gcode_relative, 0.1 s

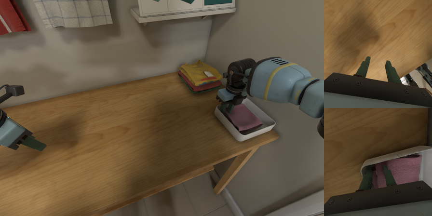R 665 -284 31, 1 -2 -100, 32 -95 2, 30. L 431 363 145, 21 -7 -97, -47 -88 -4, 43. Base. Head 0 45. Camera 192 0 521, 71 0 -71, 0 -100 0

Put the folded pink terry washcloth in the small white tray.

G4 P0
